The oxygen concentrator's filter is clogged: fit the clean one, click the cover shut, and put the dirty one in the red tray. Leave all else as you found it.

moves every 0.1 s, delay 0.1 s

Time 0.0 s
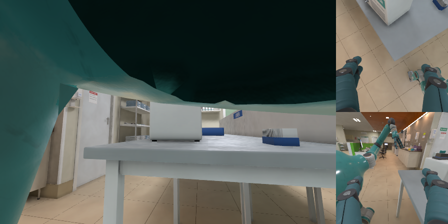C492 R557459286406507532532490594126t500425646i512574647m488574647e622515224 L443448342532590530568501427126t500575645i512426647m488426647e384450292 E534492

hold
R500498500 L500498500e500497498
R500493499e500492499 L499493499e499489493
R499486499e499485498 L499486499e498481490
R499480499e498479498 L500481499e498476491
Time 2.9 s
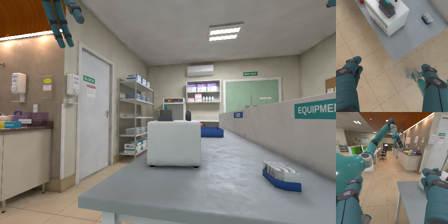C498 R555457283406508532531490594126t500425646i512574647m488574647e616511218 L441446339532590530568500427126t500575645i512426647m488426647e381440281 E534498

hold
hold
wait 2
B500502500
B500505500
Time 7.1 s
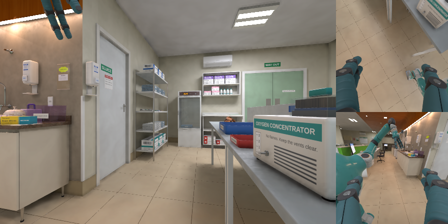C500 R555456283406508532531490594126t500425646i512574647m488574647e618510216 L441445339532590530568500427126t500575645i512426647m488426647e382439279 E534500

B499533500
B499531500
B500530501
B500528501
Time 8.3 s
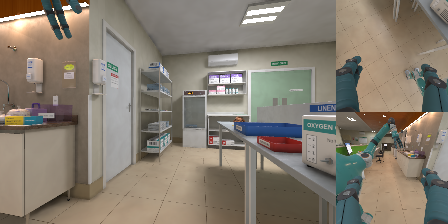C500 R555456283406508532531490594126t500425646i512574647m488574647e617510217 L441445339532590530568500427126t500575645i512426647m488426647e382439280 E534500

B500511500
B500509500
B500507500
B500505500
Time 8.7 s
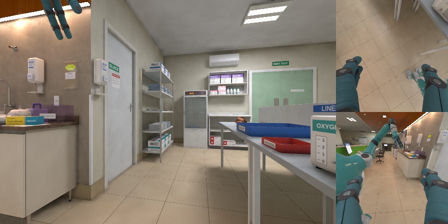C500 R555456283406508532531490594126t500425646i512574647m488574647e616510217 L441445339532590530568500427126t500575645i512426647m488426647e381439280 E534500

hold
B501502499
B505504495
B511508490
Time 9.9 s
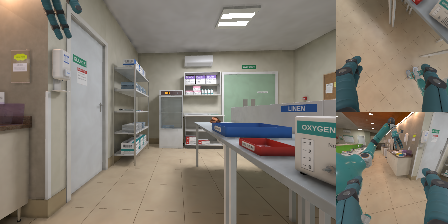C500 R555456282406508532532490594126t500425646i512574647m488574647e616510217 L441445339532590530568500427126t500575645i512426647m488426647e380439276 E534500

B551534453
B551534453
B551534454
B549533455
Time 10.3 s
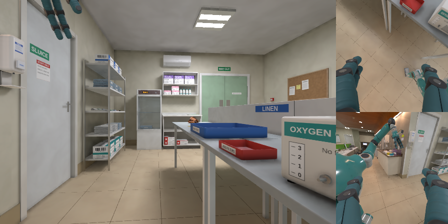C500 R555456283406508532532490594126t500425646i512574647m488574647e616510216 L441445339532590530568500427126t500575645i512426647m488426647e380439275 E534500

B547532457
B544530460
B540527463
B536525467
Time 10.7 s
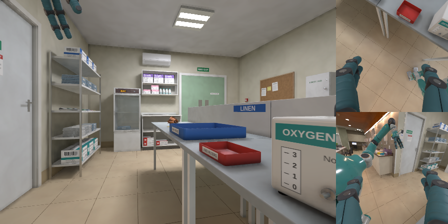C500 R555456283406508532532490594126t500425646i512574647m488574647e616510217 L441445339532590530568500427126t500575645i512426647m488426647e381439280 E534500

B531521472
B525517477
B519513482
B512509488
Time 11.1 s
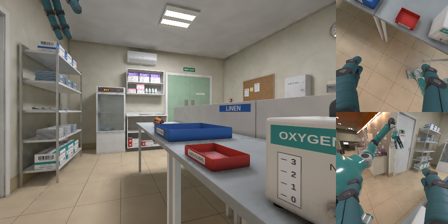C500 R555456283406508532532490594126t500425646i512574647m488574647e616510217 L441445339532590530568500427126t500575645i512426647m488426647e380439278 E534500

B506505495
hold
hold
hold
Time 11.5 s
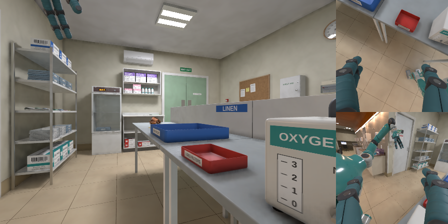C500 R555456283406508532531490594126t500425646i512574647m488574647e616510218 L441445339532590530568500427126t500575645i512426647m488426647e381439281 E534500

hold
hold
hold
hold
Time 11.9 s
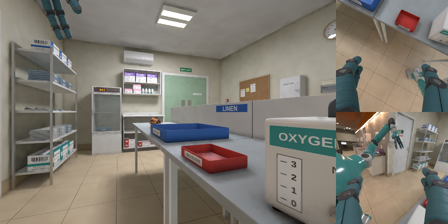C500 R555456283406508532531490594126t500425646i512574647m488574647e616510218 L441445339532590530568500427126t500575645i512426647m488426647e381439280 E534500

E496500
E477501
E447503
E413505
E388507
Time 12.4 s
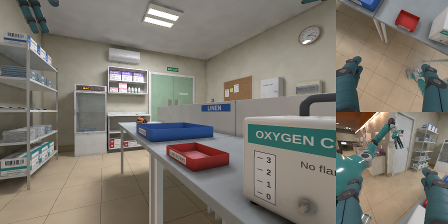C500 R547456289402508520519490598126t500425646i512574647m488574647e616510233 L427445330528590534577500437126t500575645i512426647m488426647e375439264 E526500

E376508
E381507
E403506
E437504
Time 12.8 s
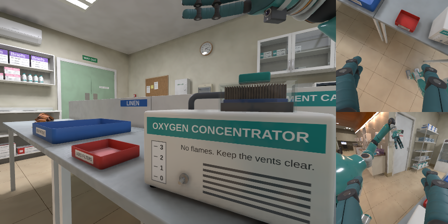C502 R515456303404508475474490596126t500425646i512574647m488574647e602509283 L389444287510590543597500477126t500575645i512426647m488426647e371438205 E500502

hold
hold
hold
hold
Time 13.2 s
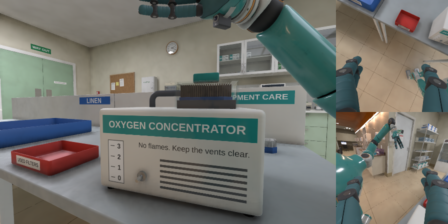C503 R498455305411508455454490588126t500425646i512574647m488574647e587509303 L379444262500590544600500499126t500575645i512426647m488426647e379438178 E488503

hold
hold
R503501503500504495500t500502500i500498500m500498500 L510503503500507500500t500497500i500503500m500503500
R507503506500509488500t500511500i500489500m500489500 L522506507500515500500t500489500i500511500m500511500
R511504509500513482500t500512500i500488500m500488500 L533510511500522499500t500488500i500512500m500512500
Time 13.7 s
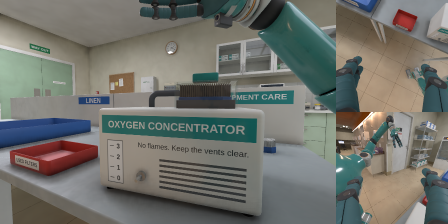C503 R498455305411510456455492589126t500426646i512573647m488573647e589508304 L380444262502590544600500495126t500574646i512427647m488427647e379438178 E488503

R513505512500516478500t500510499i500489499m500489499 L541512513500527499500t500490500i500511500m500511500
R513506513500517476500t500507499i500490499m500490499 L544513514501530499500t500493500i500511500m500511500
R513506513500518475500t500506500i500496500m500496500 L545514515501531499500t500494500i500511500m500511500
R513505513501518475500t500506500i500495500m500495500 L546514515500531499500t500494500i500511500m500511500
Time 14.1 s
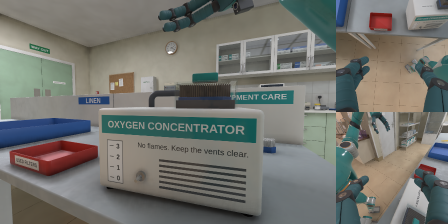C503 R504459311412542479479504598099t500440645i512557646m488557646e601492303 L400450268521589539588500452099t500560646i512444647m488444647e374441184 E488503

R513506513501518475500t500503500i500499500m500499500 L546513516500531499500t500494500i500510500m500510500
R512506514500518475500t500508502i500488501m500488501 L545513516500531498500t500493500i500504500m500504500
R512506514500518475500t500499500i500497500m500497500 L546514516500531498500t500492500i500504500m500504500
R512506513500517476500t500503500i500496500m500496500 L546514516501530499500i500500499m500500499
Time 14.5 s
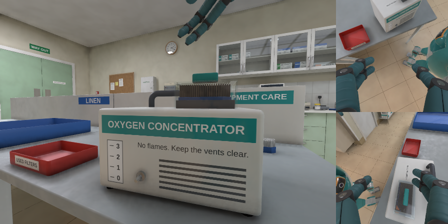C503 R511462318432573502509506599086t500447646i512550647m488550647e605471303 L421456274538589525556499417082t500552646i512453647m488453647e368444202 E488503

R511508512500516478500t500523498i500484499m500484499 L546514516501530499500t500491500i500511499m500511499e500512564
R507514508500511485500t500501500i500502500m500502500 L547513516500531498500t500500499i500502500m500502500e506512565
R503519504500505493500t500495499 L547513516500531498500t500500499i500501500m500501500
R501514501 L546513516501529499500t500500499i500497500m500497500
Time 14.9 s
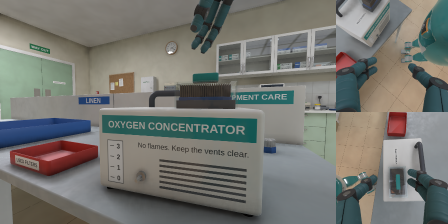C503 R515468322456589513529501596073t500455646i512545647m488545647e600460305 L442462280546588505512499401070t500546646i512459646m488459646e368449230 E488503

L543512515501527499500i500498500m500498500
L534510512501522499500t500499500
L524507508500516499500
L513504504500508499500
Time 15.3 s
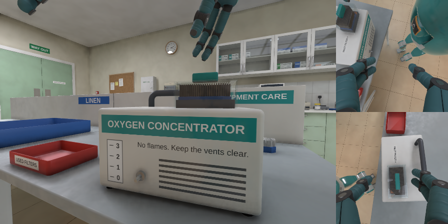C503 R516470323456589513530501595087t500447645i512551647m488551647e601462305 L457466285546588489477500403072t500545645i512457646m488457646e378455256 E488503

R500500500
hold
hold
R506511504t500508501i500497500m500497500
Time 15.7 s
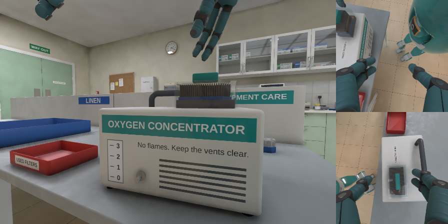C503 R515470323456589513530501596087t500447645i512551647m488551647e601462305 L461467286546588486470500404072t500545645i512457646m488457646e380456260 E488503

R511525508t500508501i500496500m500496500
R511537507t500506500i500496500m500496500
R507542505501501500500t500501500i500496500m500496500
R503536502i500496500m500496500
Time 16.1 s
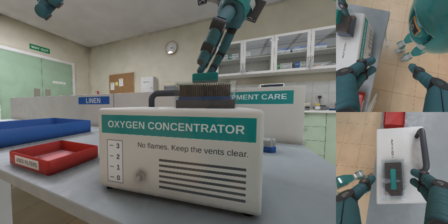C503 R519482325456589513530501596076t500455646i512548647m488548647e606467302 L461467286546588486471500404072t500545645i512457646m488457646e380456260 E488503

R500524501i500496500m500496500
R500512500t500501500i500496500m500496500
R500504500t500503500i500495500m500495500
Ri500495500m500495500
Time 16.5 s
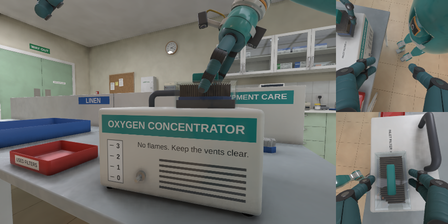C503 R520491325456589514530500595073t500454646i512544647m488544647e610472299 L461467286546588486471500404072t500545645i512457646m488457646e380456260 E488503

Rt500504500i500495500m500495500
Rt500504500i500495500m500495500
Rt500504500i500495500m500495500
Rt500506499i500495499m500495499
Rt500519497i500486498m500486498
Rt500531492i500477495m500477495
Rt500533490i500474494m500474494
R500498500t500534489i500472493m500472493
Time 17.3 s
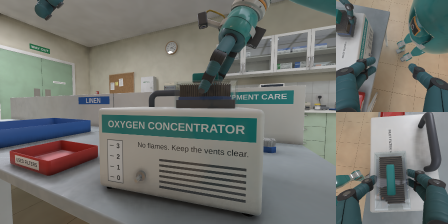C503 R520491325456589514530500595061t500460645i512538647m488538647e610472299 L461467286546588486471500404072t500545645i512457646m488457646e380456260 E488503

R500491500t500534490
R500481500
R501469499
R498463500
